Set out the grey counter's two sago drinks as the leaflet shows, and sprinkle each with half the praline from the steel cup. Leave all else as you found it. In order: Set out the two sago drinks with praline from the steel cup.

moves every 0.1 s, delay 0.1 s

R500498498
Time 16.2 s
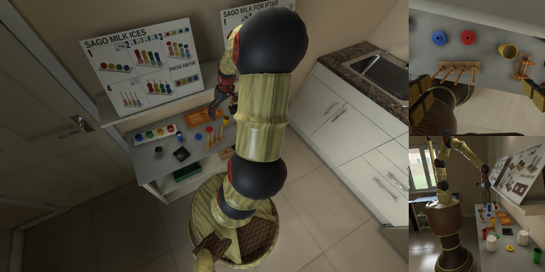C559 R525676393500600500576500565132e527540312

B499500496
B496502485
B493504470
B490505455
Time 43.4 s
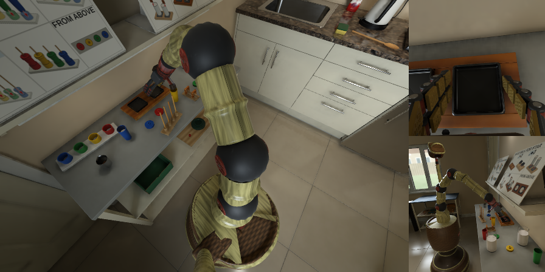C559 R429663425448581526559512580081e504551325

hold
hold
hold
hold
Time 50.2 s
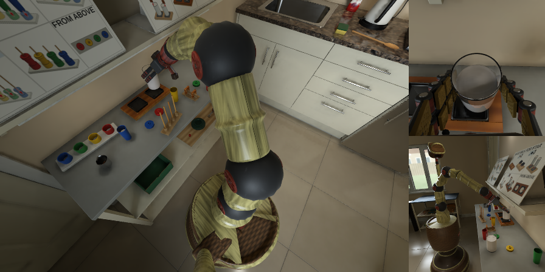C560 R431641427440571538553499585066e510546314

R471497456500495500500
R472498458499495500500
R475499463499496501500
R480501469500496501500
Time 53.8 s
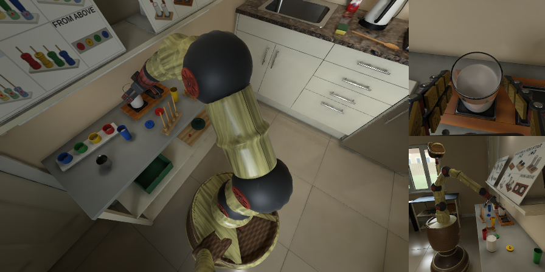C559 R412647399437571531544500590083e507544303

R512484495
R519475492
R524472492
R533477500499500499500
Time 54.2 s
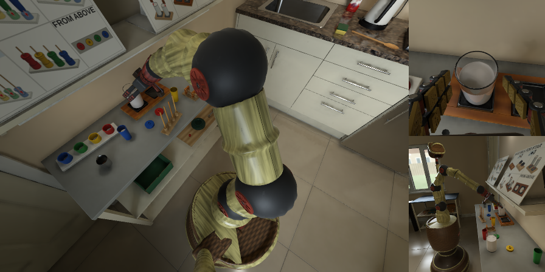C559 R416642397436571531544500590083e511541299

R542486510499500499503
R548494519499500499500
R549498523499500499505
R549499525
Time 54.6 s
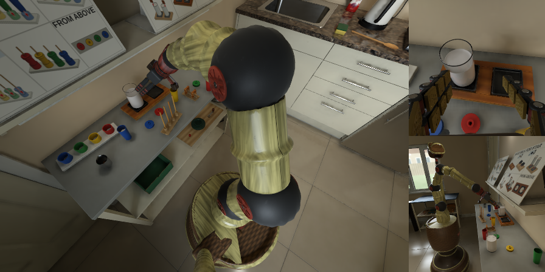C559 R435635402437571531544500590083e517539295

R549500526500500498507
R549500526
R548500526
R548500526499501499500
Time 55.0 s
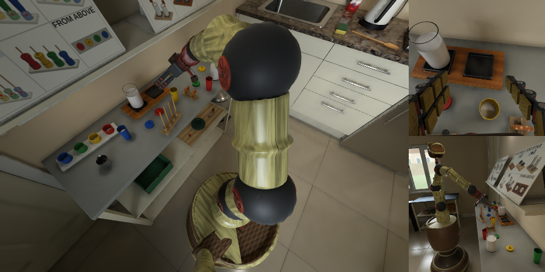C559 R455636412438572530543500590090e521540299

R547499527500501499503
R547499527
R547499526500500499500
R547499525
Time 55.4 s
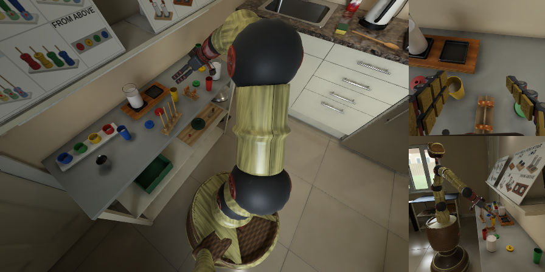C559 R475636424438573530544500590093e525542307

R546499525500501499503
R546498525
R546496526501501500500
R546497526
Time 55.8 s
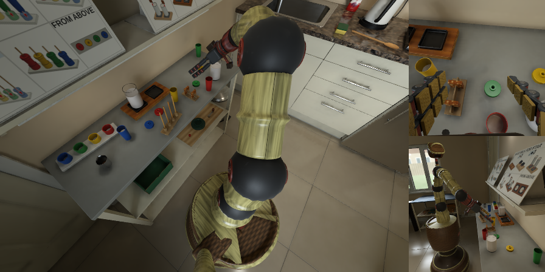C559 R492636434438573529544501590096e530545316

R546498525
R546497524501500501500
R546496524
R544497523
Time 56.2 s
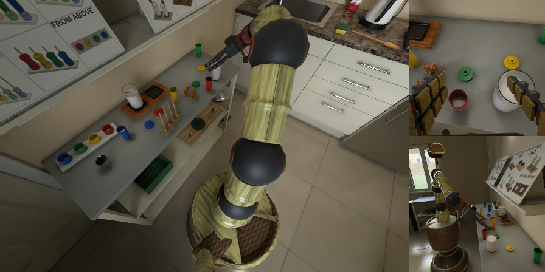C560 R515635446437572530543501590096e538550327

R540497521501501501500
R530498515
R520498510
R509498504
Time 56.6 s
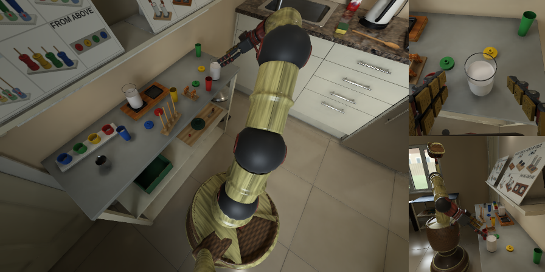C560 R530635454436571530544501590096e545556335

hold
hold
hold
hold
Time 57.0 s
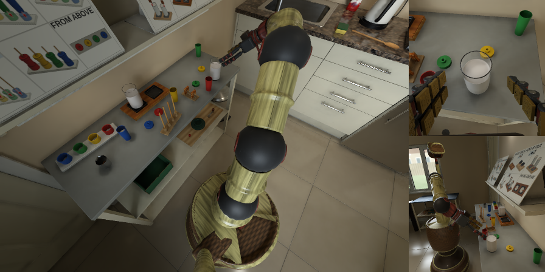C560 R531635455437571531544501590096e547557337

R499498498
hold
R499498498
hold
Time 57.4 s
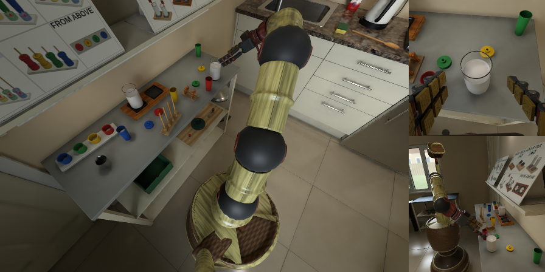C560 R531635455437571531544500590096e547557337

hold
R494505501
R488513504
R481523507501500500500
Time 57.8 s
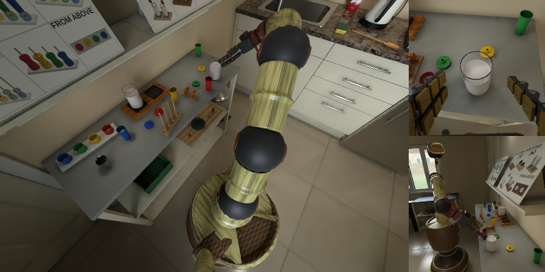C560 R530636456437571531544500590096e546558337

R478528509
R480526508501500501500
R484520506
R490513503
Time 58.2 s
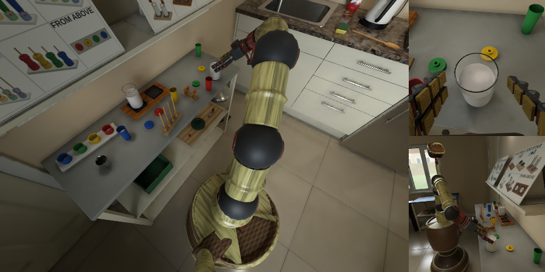C560 R521648460436571531544500590096e544562341

R494507501500500500462
R497502500
R498501499
R499499499
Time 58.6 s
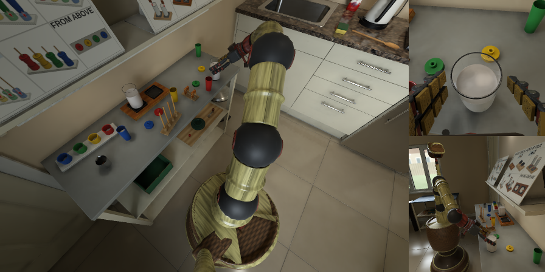C560 R519652461436571531544500590096e543564344

hold
hold
Re500497504
hold
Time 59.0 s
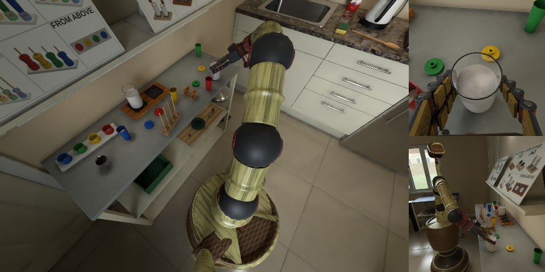C560 R519652461436570531544500590067e543564344

hold
hold
R499492498
R496485497501500500490
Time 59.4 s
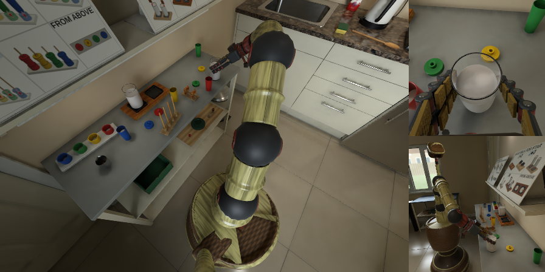C560 R519652461436570531544500590066e543564344

R485481493
R473482487
R463484483500500500500
R457485481
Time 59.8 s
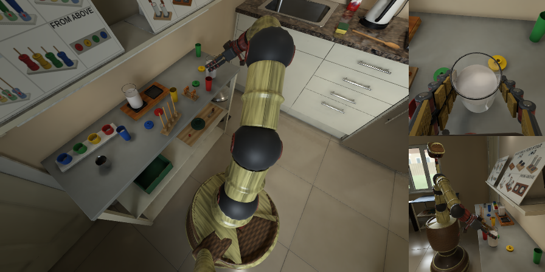C560 R510647458436570532544499590066e540560340

R453488479
R452489478
R453490478
R453491478
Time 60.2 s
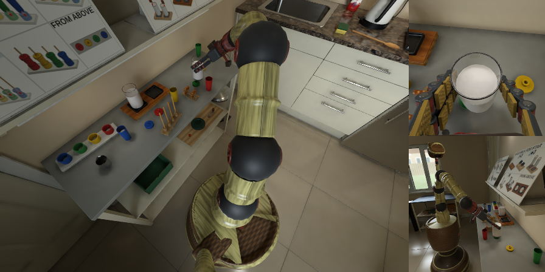C560 R493643450437571532544499590066e531553331

R453493477
R452493477
R452494477
R452495477
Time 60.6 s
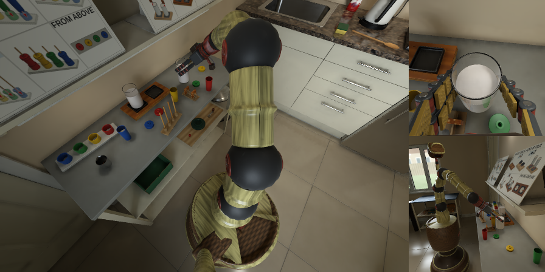C560 R470641440437571532544499590066e524549324

R453496477
R453496478
R453497478
R453497479
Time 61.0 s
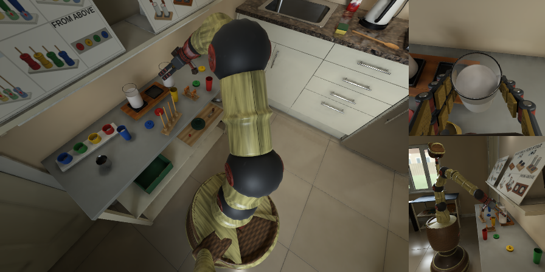C560 R452641433437571531544499590066e518547318

R459498481
R466499484
R477500489
R486501493
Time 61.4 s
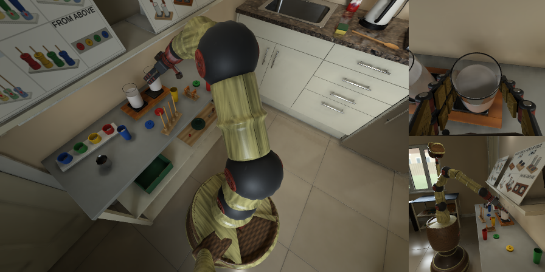C559 R432642424437571531544499590066e512546315

R494500496
hold
hold
hold
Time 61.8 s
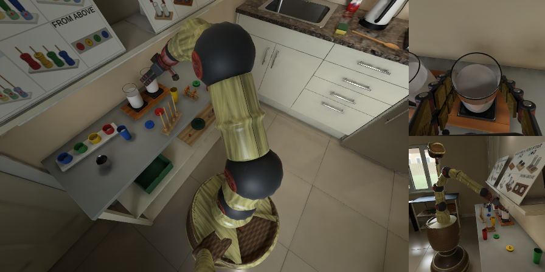C560 R430643423437571531544500590066e511546315

hold
hold
R501497500
hold
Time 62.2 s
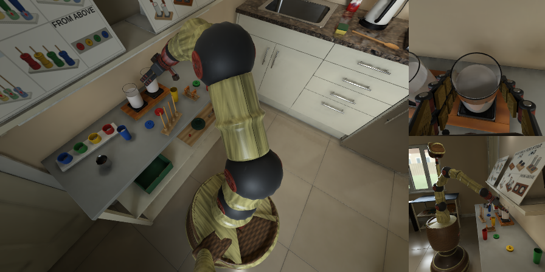C560 R430643423437571531544500590066e511546315

R501497500
hold
hold
hold
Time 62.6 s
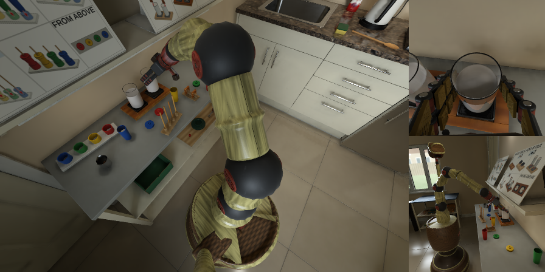C560 R430643424437571531544500590066e511547315

R501502499
R502506499
R502508499
R501506499
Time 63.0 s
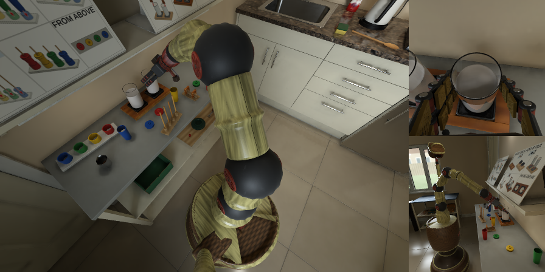C560 R430645424437571531544500590066e510547316

R501503499
R500503499500500500517
hold
R501501499
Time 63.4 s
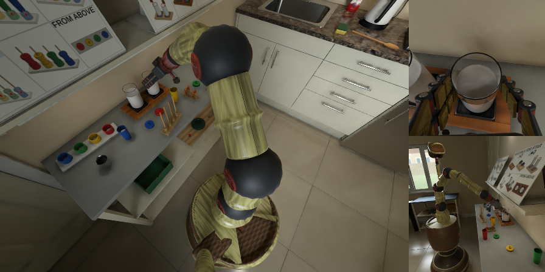C559 R430647424436571531544500590066e510548317

hold
hold
hold
hold
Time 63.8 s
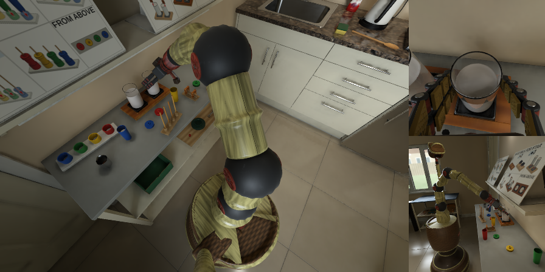C559 R430648424436571531544500590072e510549317

hold
hold
hold
R506491497
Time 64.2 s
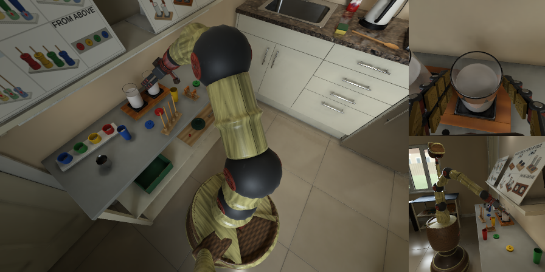C559 R430648424436571531544500590083e510549317

R512483494
R518475490501500501500
R524474489501500501493
R535484489501502503500
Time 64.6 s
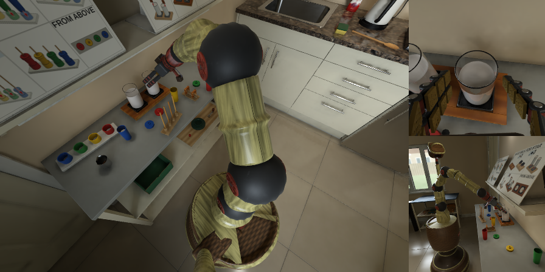C559 R436641421436570532544499590083e513546312

R544496490502503505485
R550505490504504506500
R552507491504505507481
R552511491504506507500
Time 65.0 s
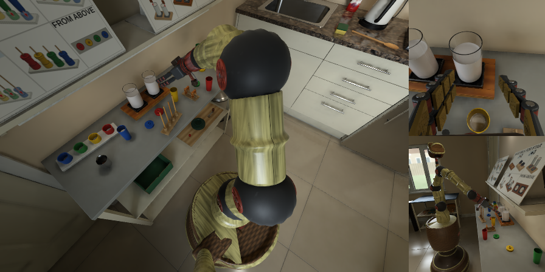C559 R452639418433564537548499588070e521544303

R552513492504506506489
R551516492503506505500
R550518493502506504500
R547520495502506503500
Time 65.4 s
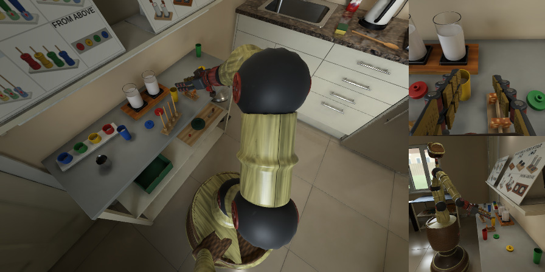C559 R474645415431555546555500583051e527547297

R542520496501506502500
R531516496501505501500
R521510497
R510504498500502500500
